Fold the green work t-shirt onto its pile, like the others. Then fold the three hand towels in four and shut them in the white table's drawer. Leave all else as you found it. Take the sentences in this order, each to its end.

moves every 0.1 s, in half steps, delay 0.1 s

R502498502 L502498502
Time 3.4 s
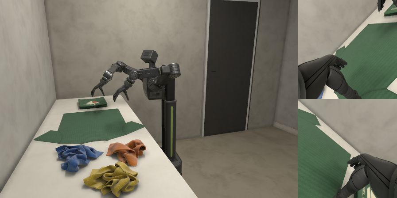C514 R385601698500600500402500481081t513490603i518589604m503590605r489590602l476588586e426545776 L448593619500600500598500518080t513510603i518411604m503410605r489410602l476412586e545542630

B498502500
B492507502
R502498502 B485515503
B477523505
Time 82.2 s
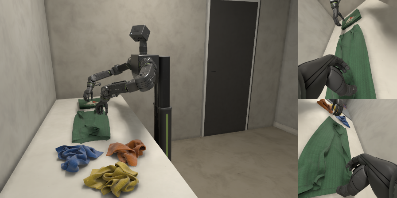C514 R364613706500600501477500403052t513507604i518572605m503572605r489572602l477574592e418555781 L418613602506600494572491432043t512488604i518433605m503432606r489432602l476430592e493549552

R506498491 B501495500
R508498488 B500495500
R510498486 B500494500
R509498484 B501493500
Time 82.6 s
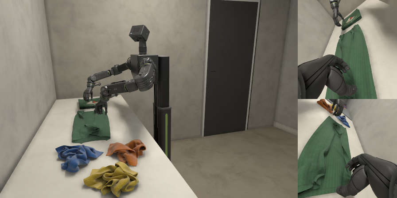C514 R363613706500600501477500403052t513507604i518572605m503572605r489572602l477574592e417555782 L417613604506600494572491432043t512488604i518433605m503432606r489432602l476430592e492549554

R509498482 B501492500
R509500482 B501492500
R510500480 B501491500
R514498479 B501490500
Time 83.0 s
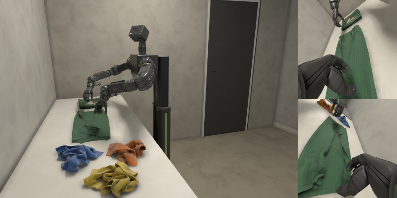C514 R363613706500600500477500403052t513507604i518572605m503572605r489572602l477574592e415556784 L416613607506600494572491432043t512488604i518433605m503432606r489432602l476430592e491549557

R514498475 B501489500
R515498475 B502489499
R515500473 B502488499
R515500471 B502488500
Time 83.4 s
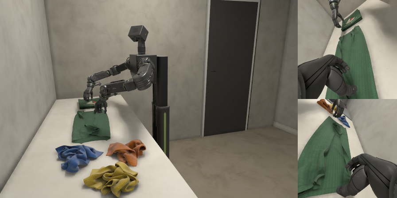C514 R363613706500600501477500403052t513507604i518572605m503572605r489572602l477574592e412557787 L414613611506600494572491432043t512488604i518433605m503432606r489432602l476430592e489549561

R514500469 B501487500
R516498468 B501486500
R518498466 B502486500
R518498466 B502485500
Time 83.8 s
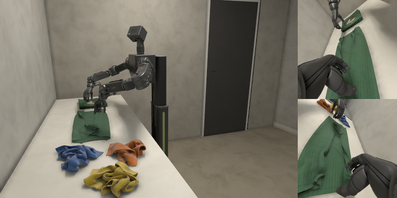C514 R363613706500600501477501403052t513507604i518572605m503572605r489572602l477574592e409558790 L411613616506600494572491431043t512488604i518433605m503432606r489432602l476430592e487549566

R517498462 B502485500
R518498464 B502484500
R519498464 B502484500
R519498462 B502484499
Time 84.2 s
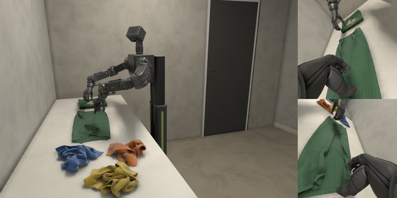C514 R363613706500600501477501403052t513507604i518572605m503572605r489572602l477574592e404560793 L409613622506600494572491431043t512488604i518433605m503432606r489432602l476430592e484549572

R519498462 B502484499
R521498459 B502483500
R521500459e487506474 B502483500
R521500459 B502483500
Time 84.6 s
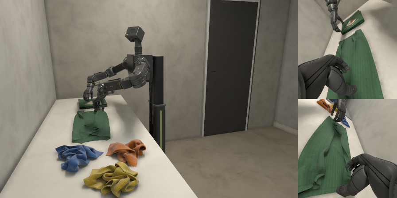C514 R363613706500600501477501403052t513507604i518572605m503572605r489572602l477574592e400562795 L406613629506600494572491431043t512488604i518433605m503432606r489432602l476430592e481549578

R521498459 B502482500
R520498457 B502482500
R521498459 B502482499
R520500457 B503483499
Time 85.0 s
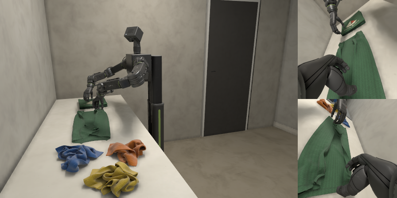C514 R363613706500600501477501403052t513507604i518572605m503572605r489572602l477574592e394563798 L403613636506600494572491431043t512488604i518433605m503432606r489432602l476430592e478549586

R520500457 B503483500
R520500457 B502483500
R520498457 B502482500
R521498459 B502482500
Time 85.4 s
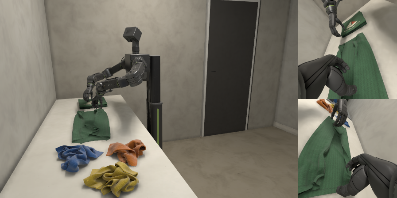C514 R363613706500600501477501403052t513507604i518572605m503572605r489572602l477574592e390565799 L399613643506600494572491431043t512488604i518433605m503432606r489432602l476430592e475549592

R521498461 B502483500
R519498460 B502483500
R521498459 B502483500
R519498460 B502483500
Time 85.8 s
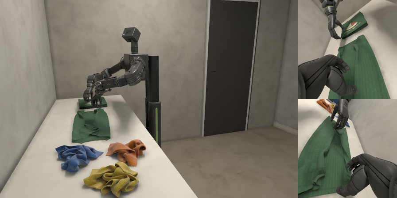C514 R363613706500600501477501403052t513507604i518572605m503572605r489572602l477574592e385567801 L397613650506600494572491431043t512488604i518433605m503432606r489432602l476430592e472549599

R519498464 B502484499
R519498464 B502485499
R519498464 B502485500
R519500464 B502485500
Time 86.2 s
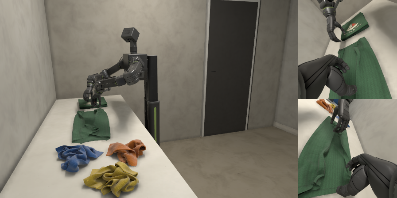C514 R363613706500600501476501403052t513507604i518572605m503572605r489572602l477574592e382569802 L394613656506600494572491431043t512488604i518433605m503432606r489432602l476430592e469549606

R518500466 B502485500
R516500468 B502486500
R515498471 B502487500
R514498469 B501487500
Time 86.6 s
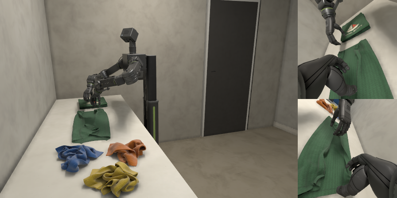C514 R363613705500600501476501403052t513507604i518572605m503572605r489572602l477574592e378571802 L391613662506600494572491431043t512488604i518433605m503432606r489432602l476430592e466549611

R515498471e495498473 B501488500
R515498473 B501489500
R514498475 B502489499
R514498475 B502489500
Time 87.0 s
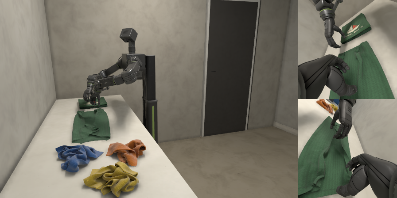C514 R364613705500600501476501403052t513507604i518572605m503572605r489572602l477574592e376571802 L389613667506600494572491431043t512488604i518433605m503432606r489432602l476430592e464549616

R512498479 B501490500
R511498482 B501492500
R511498484 B501492500
R511498484 B501493500
